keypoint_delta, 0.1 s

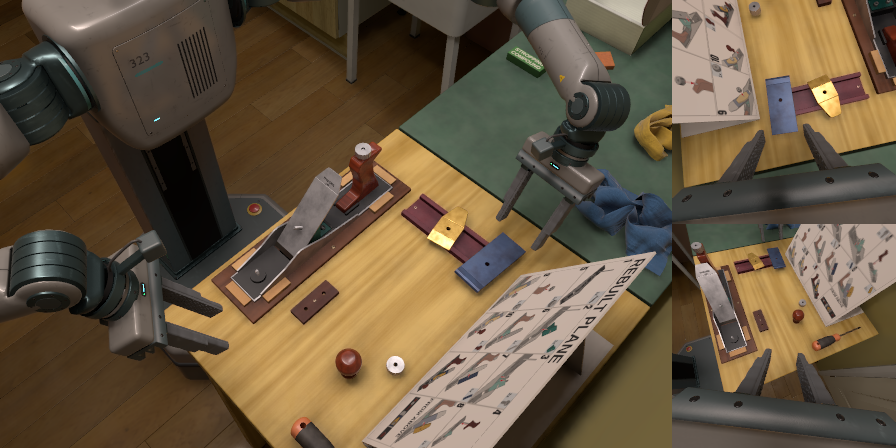R -190 764 338, 49 86 13, 25 0 -97, 46. L 308 900 585, -26 94 -22, -63 1 77, 71. Base. Camera 959, -2 83 55, 100 3 0

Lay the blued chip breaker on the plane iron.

R500500500 L499502499 B500500500
